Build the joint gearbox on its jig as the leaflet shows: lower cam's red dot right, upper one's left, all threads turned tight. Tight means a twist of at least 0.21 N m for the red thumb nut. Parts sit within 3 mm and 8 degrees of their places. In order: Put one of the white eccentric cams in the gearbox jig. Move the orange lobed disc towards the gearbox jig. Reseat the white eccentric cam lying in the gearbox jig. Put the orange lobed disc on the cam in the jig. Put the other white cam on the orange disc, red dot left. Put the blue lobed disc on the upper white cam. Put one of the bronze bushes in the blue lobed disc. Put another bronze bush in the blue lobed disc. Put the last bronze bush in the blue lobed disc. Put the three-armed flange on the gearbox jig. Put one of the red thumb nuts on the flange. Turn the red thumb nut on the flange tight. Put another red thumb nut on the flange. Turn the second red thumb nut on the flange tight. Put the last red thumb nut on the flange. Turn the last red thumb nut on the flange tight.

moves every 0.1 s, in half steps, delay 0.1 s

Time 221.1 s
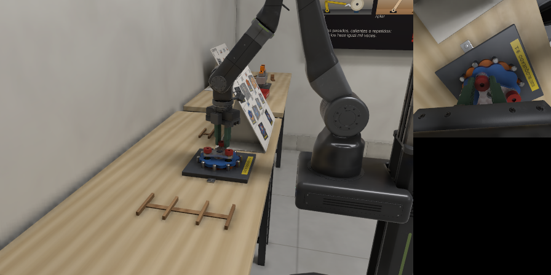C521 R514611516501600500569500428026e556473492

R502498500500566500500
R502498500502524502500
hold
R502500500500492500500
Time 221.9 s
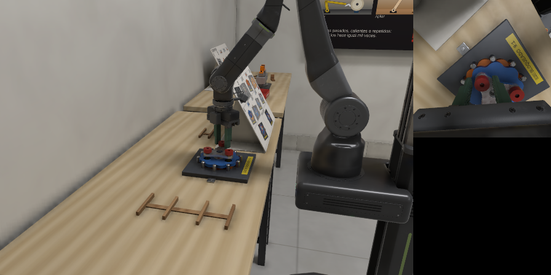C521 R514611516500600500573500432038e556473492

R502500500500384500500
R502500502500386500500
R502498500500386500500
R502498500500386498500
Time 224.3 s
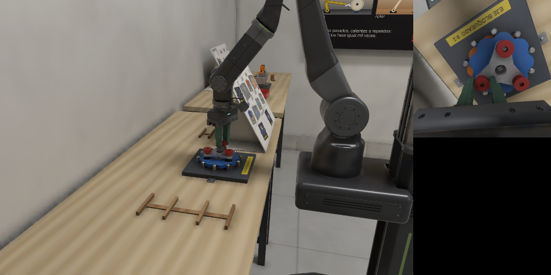C521 R514611516501600500437501423027e556473492

hold
hold
R502498500500500500490
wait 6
R502498500500550500500
R502498500500598500500
R502498500500612500500
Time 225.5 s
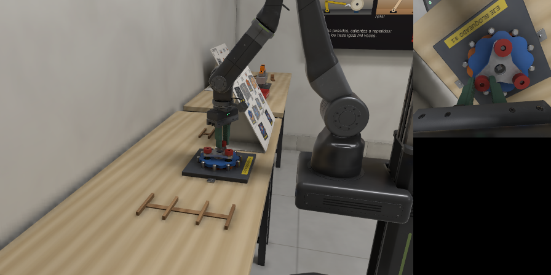C521 R514611516500600500425501433027e556473492

R502498500500614500500
R502498500500614500500
R502498500500614500500
R502498500502614500500
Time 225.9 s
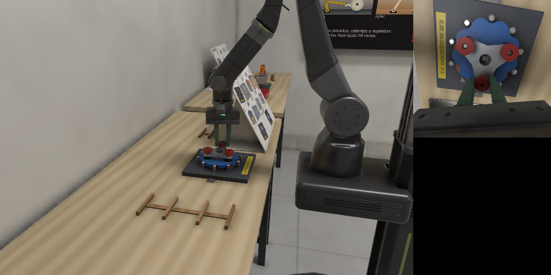C521 R514611516501600500401501513027e556473492

R502498500502616500500
R502498500500616502500
R502498500500614502500
R502498500502614502500
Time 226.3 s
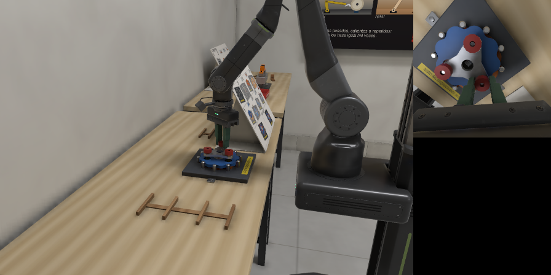C521 R514611516501600500447500585027e556473492

R502498500502614500500
R502498500502614500500
R502498500502614500500
R502498500502614500500
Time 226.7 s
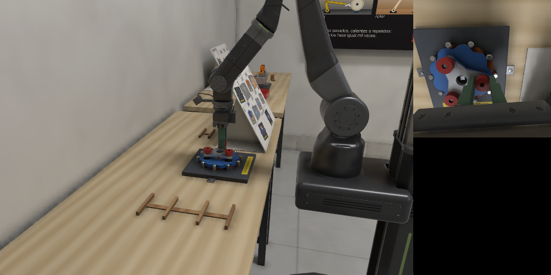C521 R514611516500600500530500595027e556473492

R502498500502614500500
R502498500502614500500
R502498500502616500500
R502498500500616500500
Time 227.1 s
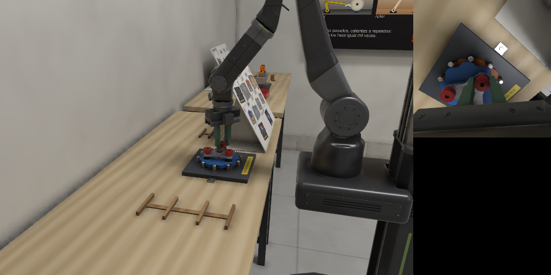C521 R514611516501600500592499538027e556474492

R502498500500614502500
R502498500500614502500
R502498500502614502500
R502498500502614502500
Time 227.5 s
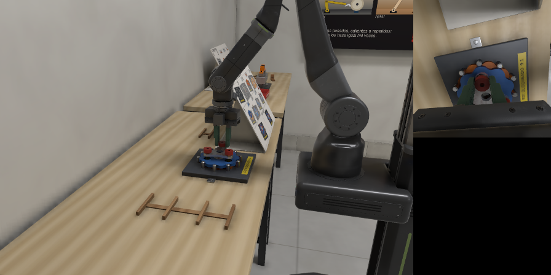C521 R514611516501600500589499454027e556474492

R502498500502608502511
R502498500502566502500
R502498500502522500500
hold
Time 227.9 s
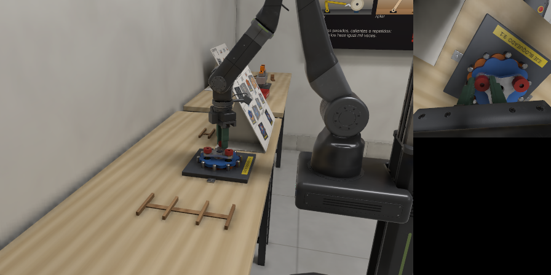C521 R514611516501600500536500407027e556474492

R502498500500500502500
R502500500500500502500
R502500500500492500500
R500500498500452500500
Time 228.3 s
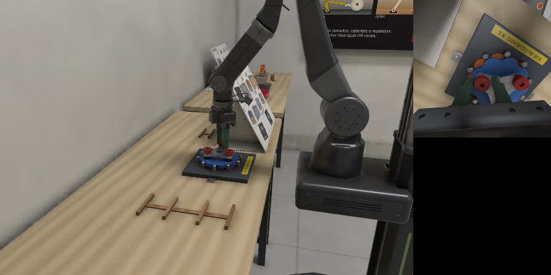C521 R514611516500600500535500406038e556473492

R500498500500408500500
R502498500500388500500
R502498500500386500500
R502500500500386500500
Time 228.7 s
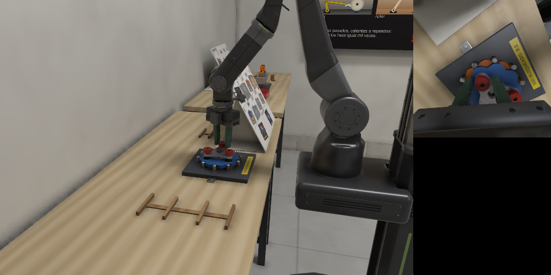C521 R514611516500600500580500441038e556473492

R502500500500386500500
R502500500500386500500
R502498500500386498500
R502498500500386498500
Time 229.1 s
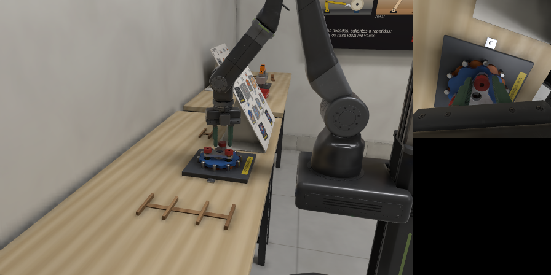C521 R514611516500600500597500523038e556473492

R500500498500386500500
R500500500500386500500
R502498500500386500500
R502498500500386500500
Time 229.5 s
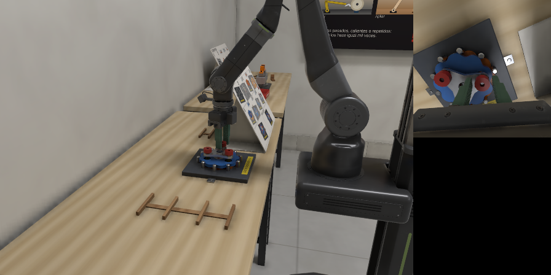C521 R514611516500600500545499589038e556474492

R502500500500384500500
R502500500500384500500
R500498500500386500500
R500498498500386500500
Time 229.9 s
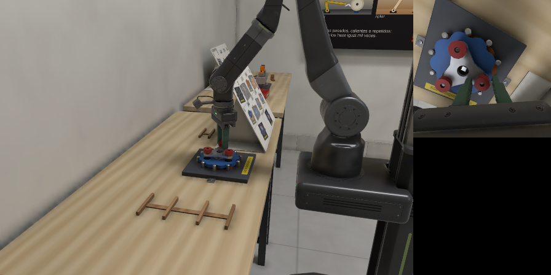C521 R514611516500600500460500592038e556473492

R502500498500386500500
R502500500502386500500
R502498500502386500500
R502498500500386498500
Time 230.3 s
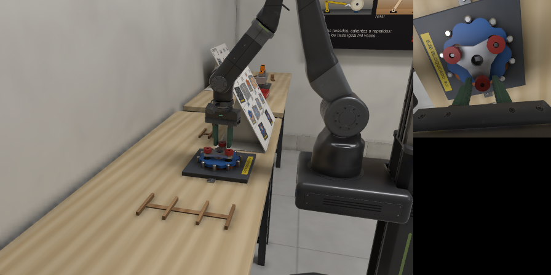C521 R514611516500600500404500529038e556473492

R502500500500386498500
R500500500500386500500
R502498500500394500482
R502498500500434500500
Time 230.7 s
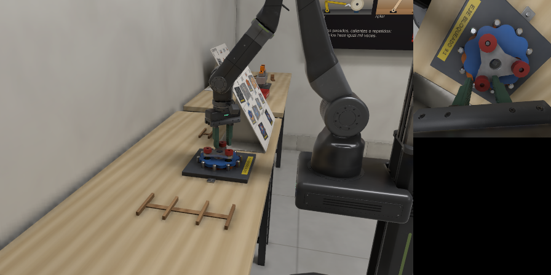C521 R514611516501600500416501445038e556474492

R502500500500476500500
hold
hold
hold
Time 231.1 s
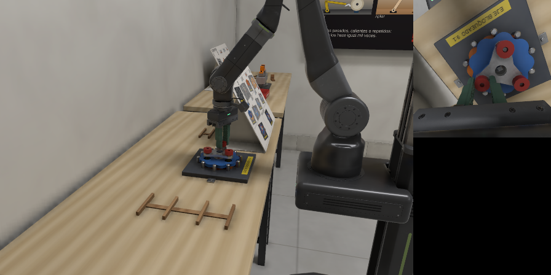C521 R514611516501600500436501423027e556473492

hold
R502500500500500500490
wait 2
R502500500500548500500
R502500500500598500500
R502500500500614500500
R502500500500614502500
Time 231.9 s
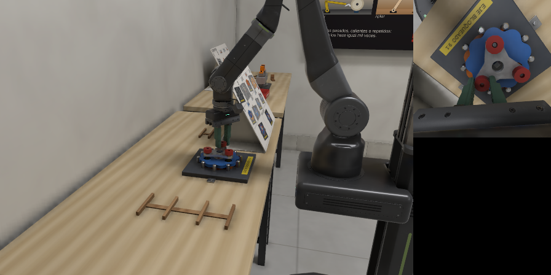C521 R514611516501600500413501450027e556473492

R502500500500614502500
R502500500500614502500
R502500500500614502500
R502500500502614500500
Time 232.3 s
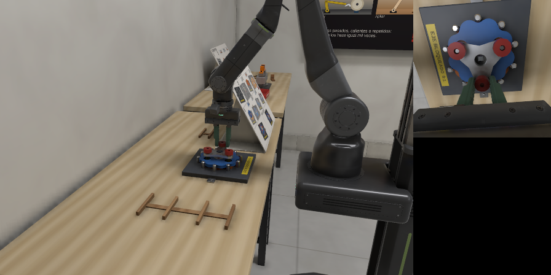C521 R514611516501600500406501534027e556474492

R502500500502616500500
R502500500502616502500
R502500500502614502500
R504500500502614502500
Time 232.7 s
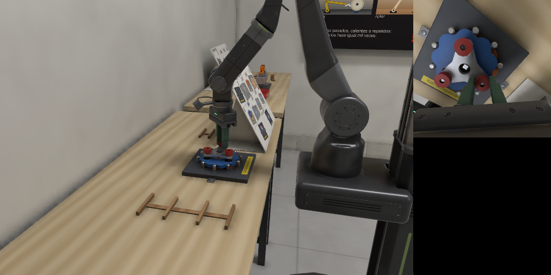C521 R514611516501600500466500594027e556474492

R504500500500614500500
R504500500500614500500
R504500500500614500500
R504500498500614500500
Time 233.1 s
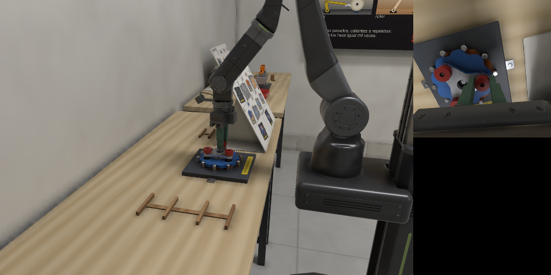C521 R514611516500600500550500587027e556474492

R502500498500614500500
R502500498500614500500
R502500498502616502500
R502500498502616502500
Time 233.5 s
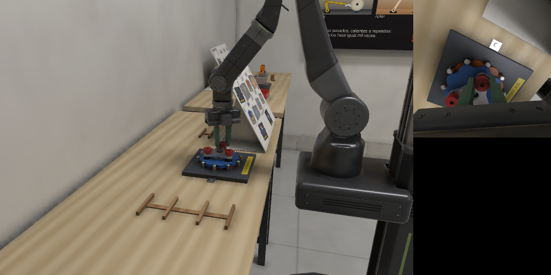C521 R514611516501600500598499518027e555474492

R502500498500614502500
R502500498500614502500
R502500498500614502500
R502500498500606502511
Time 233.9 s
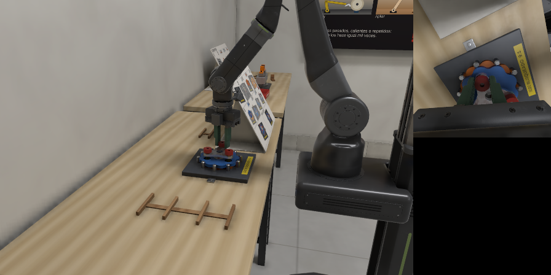C521 R514611516501600500576499436027e555474492

R502500498500566502500
hold
R502500500502504502500
hold
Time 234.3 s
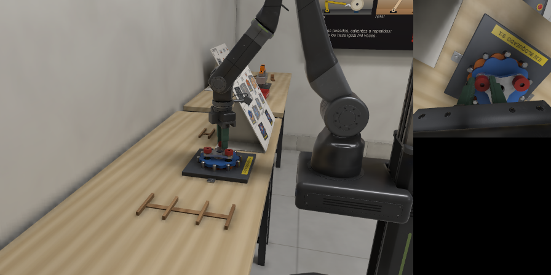C521 R514611516501600500535500406027e555474492

R500498498500498500500
R500498500500490500500
R500498500500452500500
R502498500500408500500
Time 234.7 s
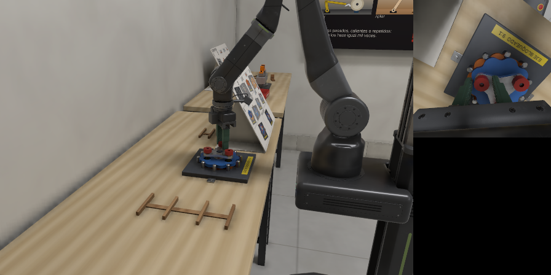C521 R514611516501600501537500407038e556474492

R502500500500388500500
R502500500500386500500
R502500500500386498500
R500498500500386498500
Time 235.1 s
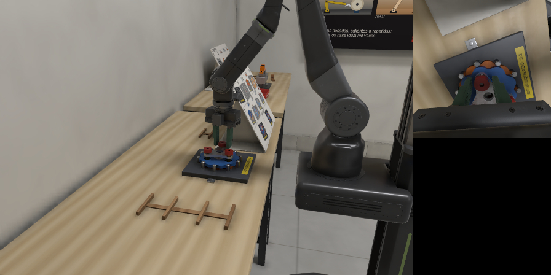C521 R514612516500600501592500460038e556474492

R500498500500386500500
R502500500500386500500
R502500500500386498500
R502500500500386498500
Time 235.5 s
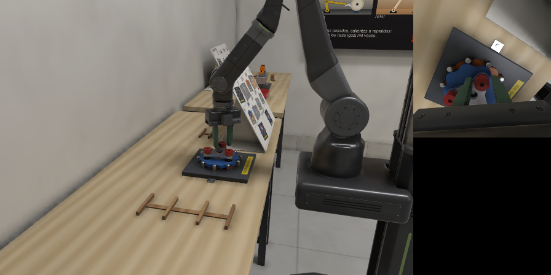C521 R514611516500600501590500544038e556474492

R502498500500386500500
R502498500500386500500
R500500498500384498500
R500500498500384498500
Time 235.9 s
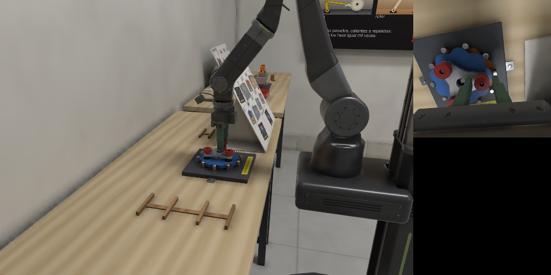C521 R514611516500600501524499597038e556473492

R502498500500386500500
R502498500500386500500
R502500500500386500500
R502500500500386498500
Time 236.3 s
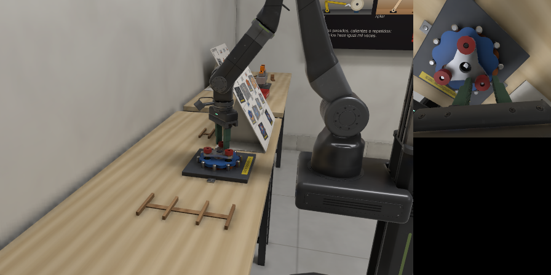C521 R514611516500600501441500581038e556473492

R502498500500386498500
R500498500500386500500
R500500500500386500500
R502500500500386500500
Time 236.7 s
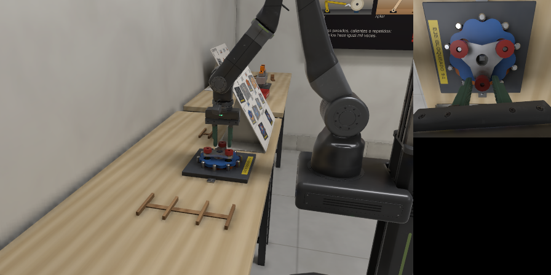C521 R514611516501600500400500507038e556474492

R502500500500386500500
R502498500500394500481
R502498500500434500500
R502498500500476500500
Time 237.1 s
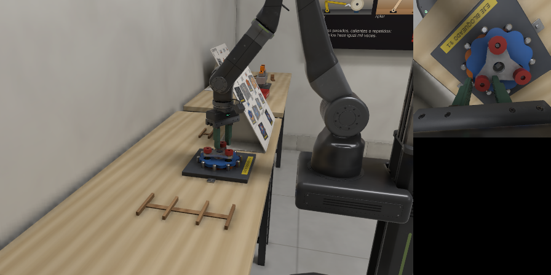C521 R514611516500600500429501430038e556474492

hold
hold
R502500500
hold
hold
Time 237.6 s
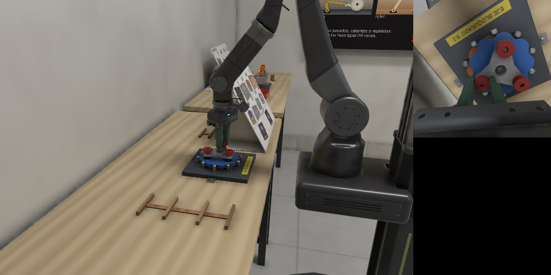C521 R514611516500600501437501423027e556474492

R502500500500548500500
R502500500500596500500
R502500500500612500500
R502500500500612502500
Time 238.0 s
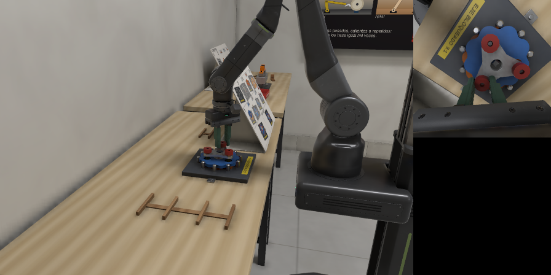C521 R514611516501600500409501459027e556474492

R502500500500612502500
R502500500500612502500
R502500500500612502500
R502500500500612502500
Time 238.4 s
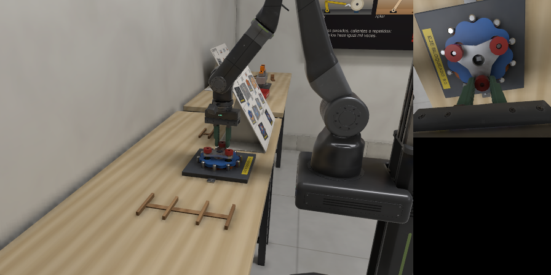C521 R514611516501600500409501542027e556474492

R502500500500612502500
R502500500502612502500
R502500500502614500500
R502500500500614500500
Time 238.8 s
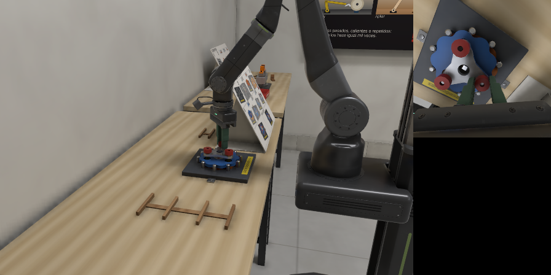C521 R514612516500600500472500596027e555474492

R502500500502612500500
R502500500502612500500
R502500500502612502500
R502500500502612500500
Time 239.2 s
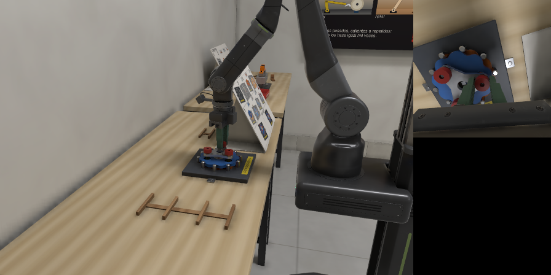C521 R514612516501600500555500584027e555474492

R502500500500612500500
R502500500500612500500
R502500500500612500500
R502500498500610502500
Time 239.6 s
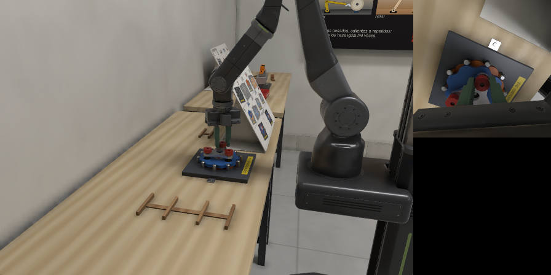C521 R514612516501600500599499514027e555474492

R502500498500592502500
R502500498500568502500
R502500500500552500500
R502500500502542500500
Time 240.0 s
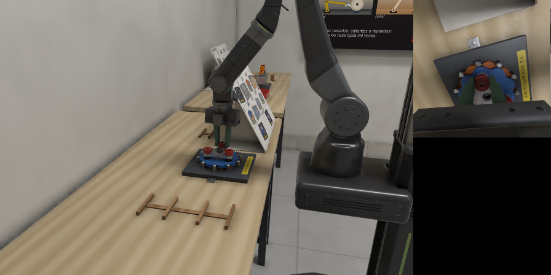C521 R514612516501600500589499454027e555474492

R502500500502534500500
R502500498500530502500
R502500498500530502500
R502500500500530500500
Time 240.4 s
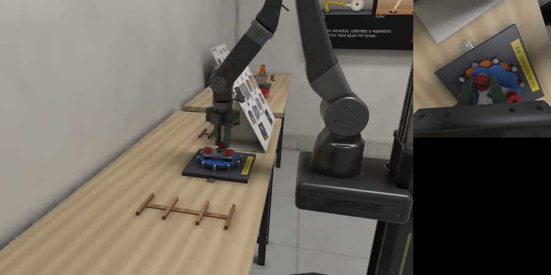C521 R514612516500600500575500434027e555474492

R502500500500518500500
hold
hold
R502500500500502500510
hold
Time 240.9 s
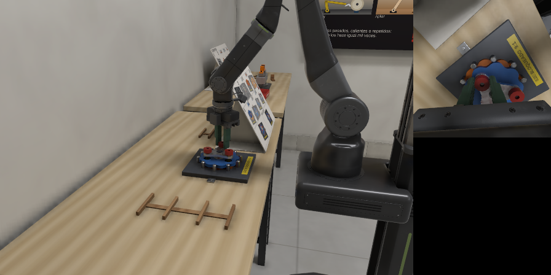C521 R514612516501600500568500426027e555474492

hold
hold
R502486500
R502466500
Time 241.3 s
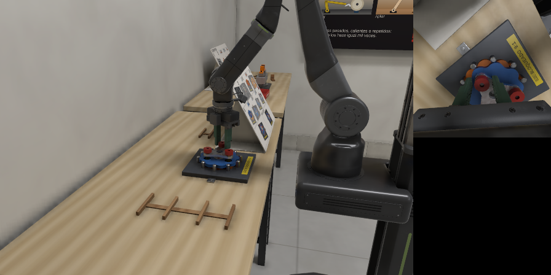C521 R514612516501600500567500426037e555474492

R496446494500500500517
R488432486
R480428480500500500521
R478428478
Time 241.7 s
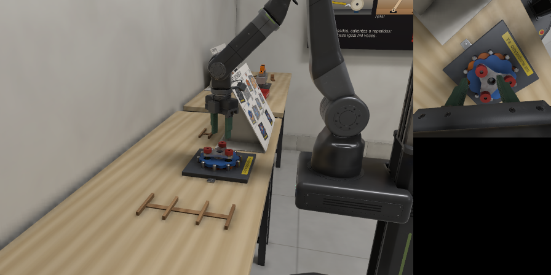C521 R512599514501600500567500426064e565470490

R480438480500500500511
R484454486
R490472492
R496488496
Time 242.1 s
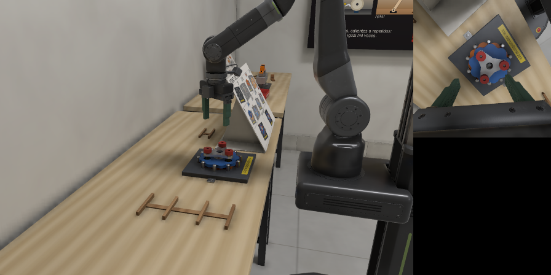C521 R508587510500600501567500426085e573467487

hold
hold
hold
hold
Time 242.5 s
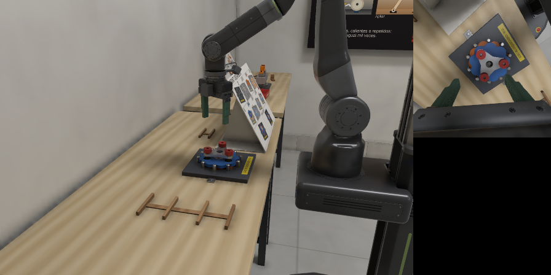C521 R508586510501600500567500426085e574467487

hold
hold
hold
hold
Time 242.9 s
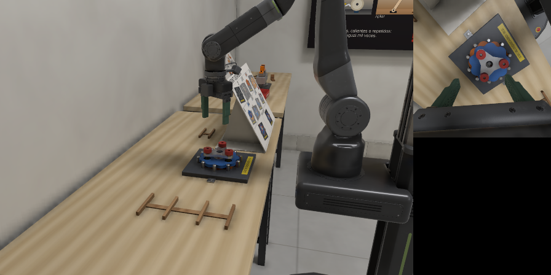C521 R508586510501600500567500426085e573467487

done
